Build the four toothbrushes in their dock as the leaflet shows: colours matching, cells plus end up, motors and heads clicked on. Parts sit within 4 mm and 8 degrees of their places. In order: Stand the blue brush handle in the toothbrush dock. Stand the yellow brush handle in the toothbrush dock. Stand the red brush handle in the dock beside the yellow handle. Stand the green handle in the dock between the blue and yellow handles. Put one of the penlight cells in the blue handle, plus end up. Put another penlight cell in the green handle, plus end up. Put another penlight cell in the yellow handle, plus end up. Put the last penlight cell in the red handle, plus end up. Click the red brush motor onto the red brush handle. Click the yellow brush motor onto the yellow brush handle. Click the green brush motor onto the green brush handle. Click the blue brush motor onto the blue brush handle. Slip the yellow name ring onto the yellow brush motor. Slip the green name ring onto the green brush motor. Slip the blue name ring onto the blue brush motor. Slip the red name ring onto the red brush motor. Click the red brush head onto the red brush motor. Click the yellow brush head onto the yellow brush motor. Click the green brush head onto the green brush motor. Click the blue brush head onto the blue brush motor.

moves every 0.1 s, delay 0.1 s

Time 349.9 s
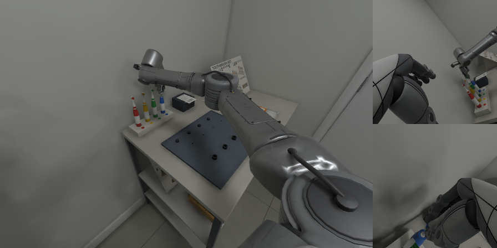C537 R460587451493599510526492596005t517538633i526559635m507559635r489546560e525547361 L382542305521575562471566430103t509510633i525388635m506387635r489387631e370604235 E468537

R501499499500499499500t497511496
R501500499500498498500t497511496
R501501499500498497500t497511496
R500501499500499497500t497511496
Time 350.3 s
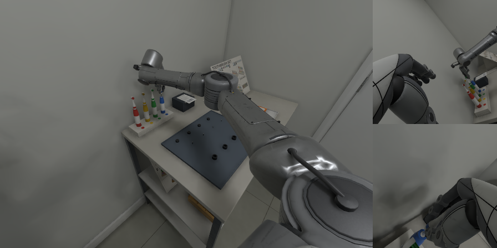C537 R460588451495599510524491597005t517538633i526559635m507559635r489546560e525547361 L382542305521575562471566430103t509510633i525388635m506387635r489387631e370604235 E468537

R500501498t497511496
R501503498t497511497
R502504499t497511497
R502505499t497511497
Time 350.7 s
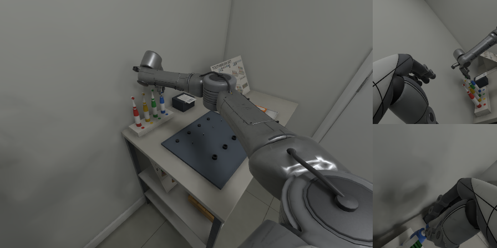C537 R460589451497599510523491597005t517538633i526559635m507559635r489546560e524548361 L382542305521575562471566430103t509510633i525388635m506387635r489387631e370604235 E468537

R501505498t497512496
Rt497512496
Rt498513496i498492497m499495498
Rt498515495i498491497m499494497
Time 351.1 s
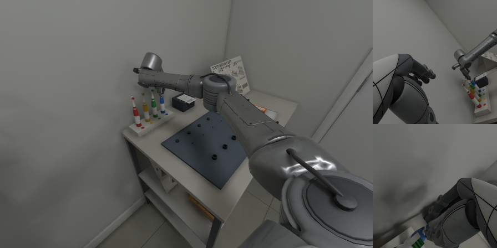C537 R460590451497599510523491597005t517538633i526559635m507559635r489546560e524549361 L382542305521575562471566430103t509510633i525388635m506387635r489387631e370604236 E468537

Rt498517494i498490496m499493497
Rt498517494m500492496
R501501499t498517494
R501503499t498517494
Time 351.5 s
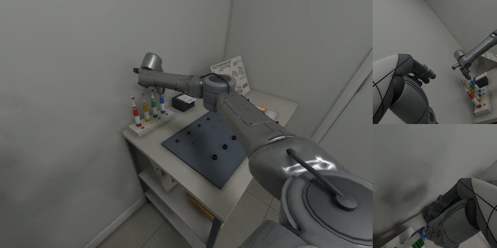C537 R460590451497599510524491597004t517538633i526559635m507559635r489546560e524549361 L382542305521575562471566430103t509510633i525388635m506387635r489387631e370604236 E468537

R501506499t498517494m499493497
R501507499t498517494
R501508499t498517494
R501507498t498517494
